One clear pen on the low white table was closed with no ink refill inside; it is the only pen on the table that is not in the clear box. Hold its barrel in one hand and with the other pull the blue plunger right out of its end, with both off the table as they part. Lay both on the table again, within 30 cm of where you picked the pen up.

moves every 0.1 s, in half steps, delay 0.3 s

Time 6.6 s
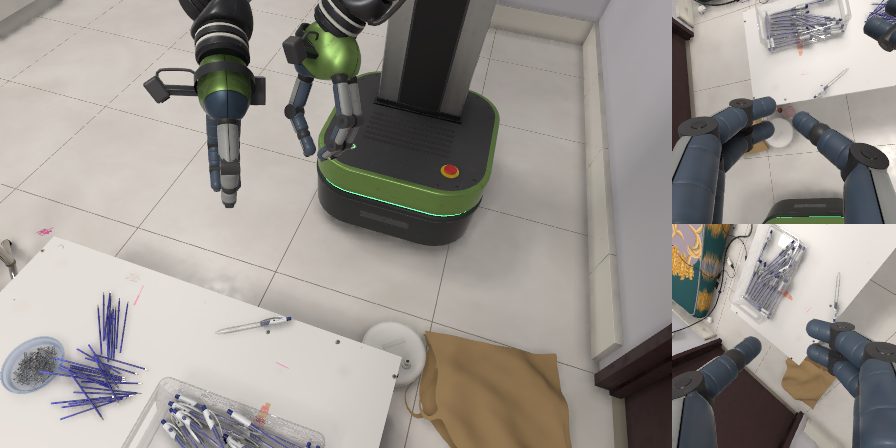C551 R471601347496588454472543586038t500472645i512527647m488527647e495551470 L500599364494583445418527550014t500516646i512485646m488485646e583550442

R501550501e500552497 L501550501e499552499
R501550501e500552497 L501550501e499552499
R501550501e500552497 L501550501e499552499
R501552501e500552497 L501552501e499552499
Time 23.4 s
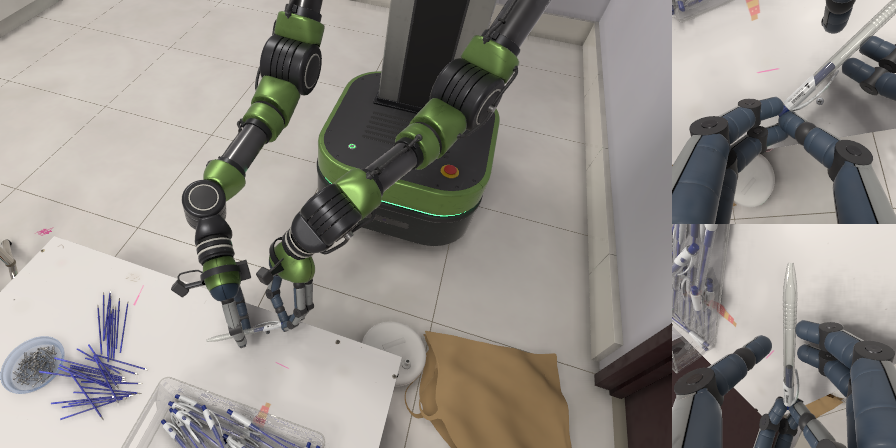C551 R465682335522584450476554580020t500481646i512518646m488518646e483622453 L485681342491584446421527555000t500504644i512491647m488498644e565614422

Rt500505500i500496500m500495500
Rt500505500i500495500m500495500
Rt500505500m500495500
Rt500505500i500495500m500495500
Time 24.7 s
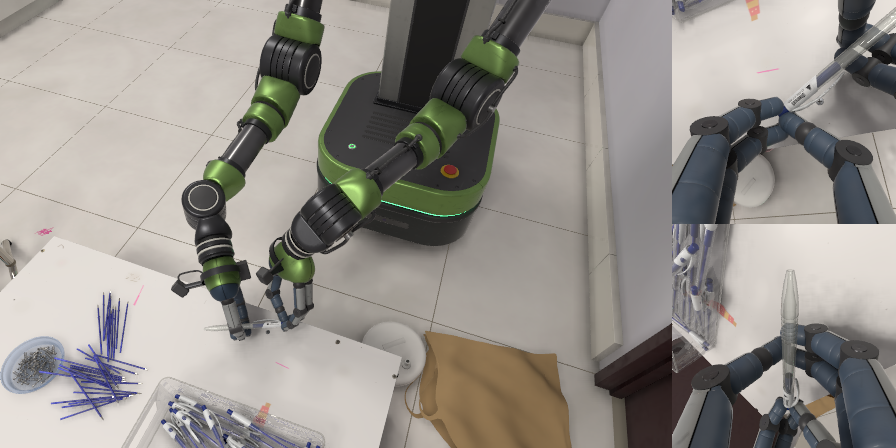C551 R465682335522584450476554580000t500498641i512505644m488505644e483622453 L485681342491584446421527555000t500504644i512491647m488498644e565614422

Ri500498502
Rt500500499i500499500m500498500
Rt500506497i500495498m500492498
Rt500511494i500491495m500488496
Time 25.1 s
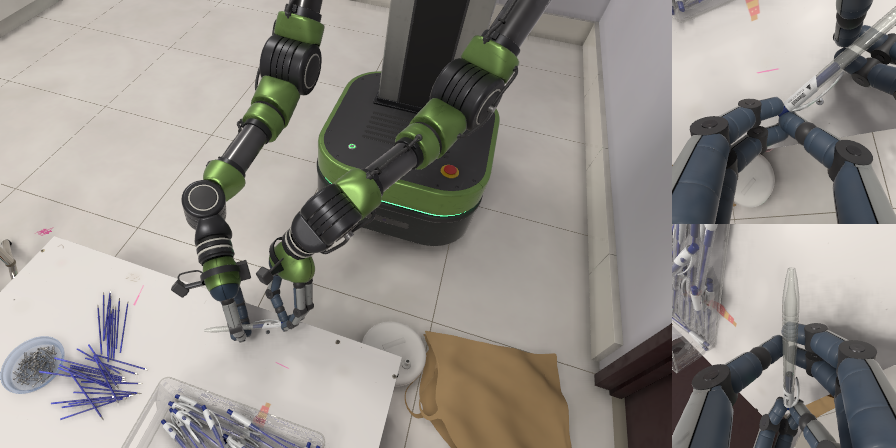C551 R465682335522584450476554580000t500494645i512506647m488510646e483622453 L485681342491584446421527555000t500504644i512491647m488498644e565614422

Rt500508496i500493497m500492497
Rt500498499i500502499m500501499
Rt500487502i500511501m500510501
Rt500484502i500514501m500513501
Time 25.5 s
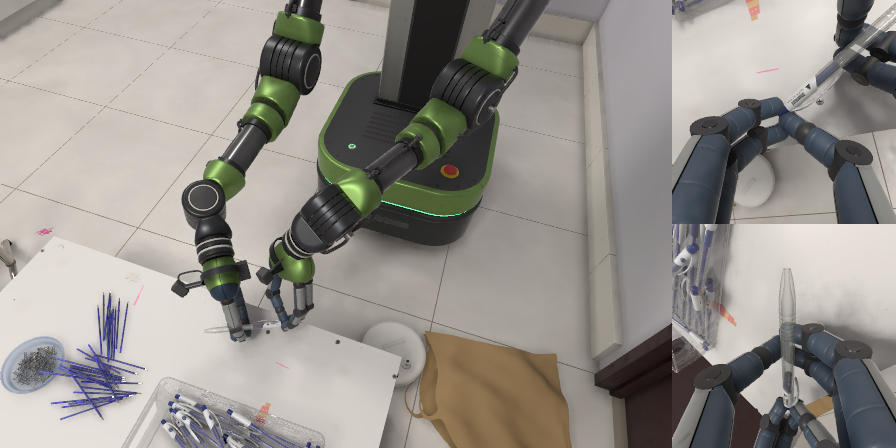C551 R465682335522584450476554580000t500497643i512504645m488504645e483622453 L485681342491584446421527555000t500504644i512491647m488498644e565614422

Rm500511501 Lt500487494i500520489
Rt500494501
hold
hold
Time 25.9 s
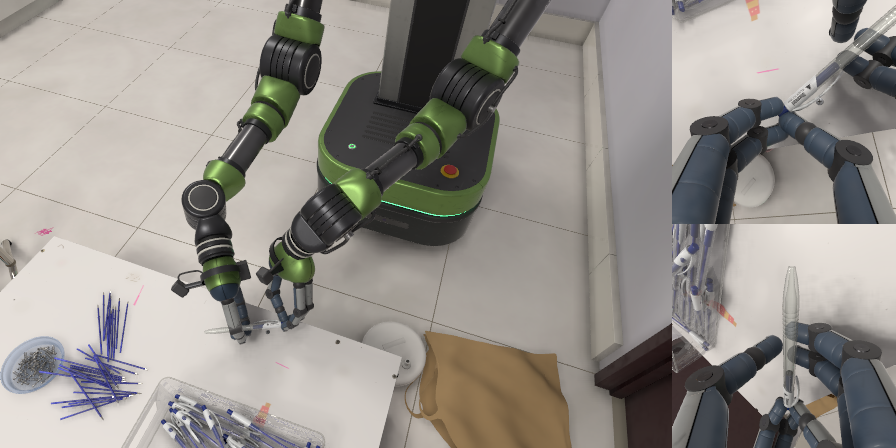C551 R465682335522584450476554580016t500483645i512516646m488516646e483622453 L485681342491584446421527555000t500504645i512491647m488498644e565614422

hold
hold
R500496506501506501500
R500494508501512501500t500501500
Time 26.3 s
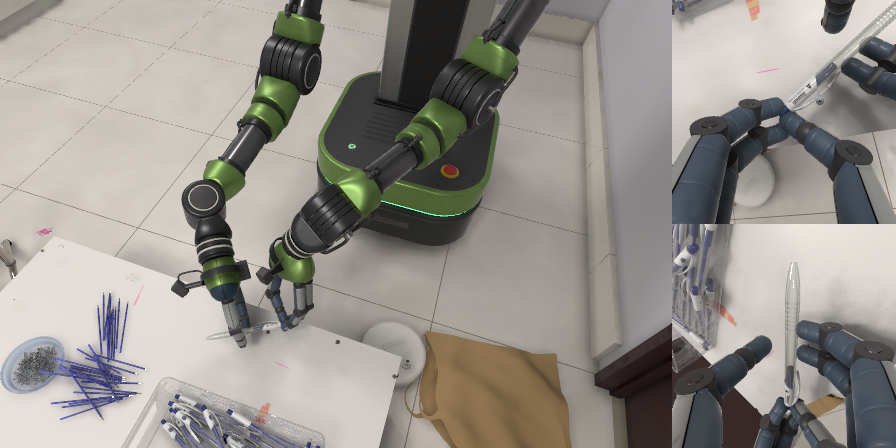C551 R465682335522584450476554580020t500481646i512518646m488518646e483622453 L485681342491584446421527555000t500505645i512491646m488498644e565614422

R500494511501516501500t500505498i500497499m500497499
R500494511499518501500t500501500i500500501m500500501
Ri500499500m500499500
R500496506
hold
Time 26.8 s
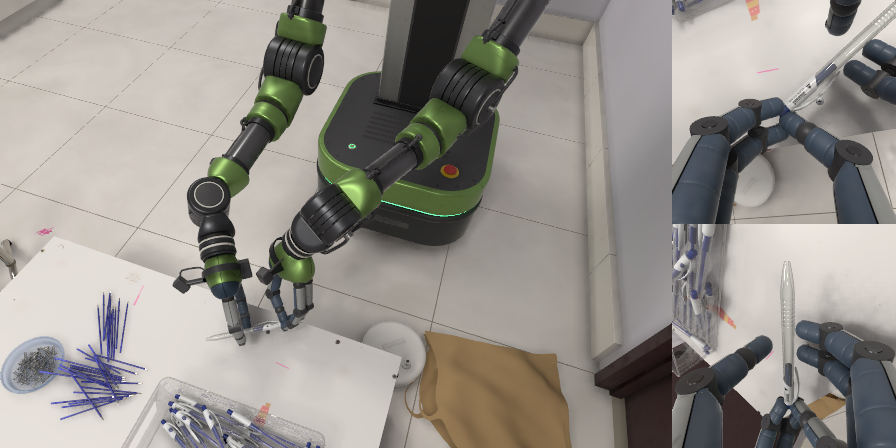C551 R465681336517584449482554582016t500484645i512517646m488517646e486624457 L485681342491584446421527555000t500505645i512491646m488498644e565614422

hold
Rt500504498i500497499m500497499
Rt500503500i500497500m500497500
Rt500504500i500496500m500496500
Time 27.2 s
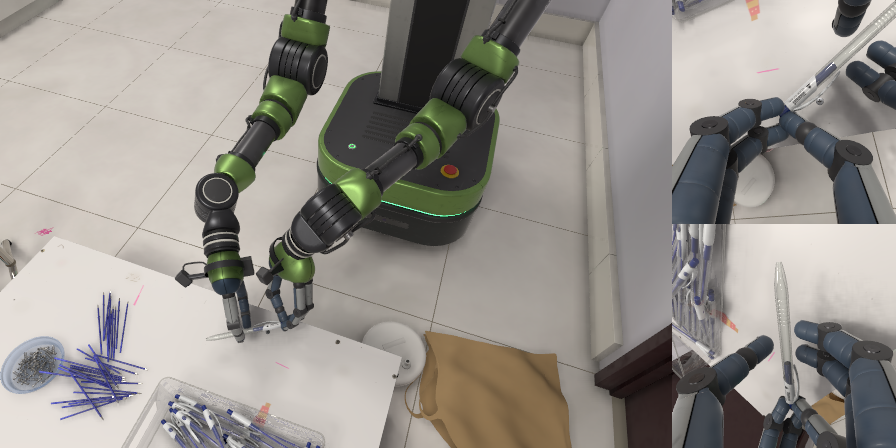C551 R465681337515584448485554583015t500484645i512516646m488516646e486625458 L485681342491584446421527555000t500505645i512491646m488498644e565614422

Rt500503501i500496501m500497501
Rt500504500i500496500m500496500
Rt500505500i500495500m500495500
Rt500501500i500495500m500495500
Rt500503499i500497499m500498499
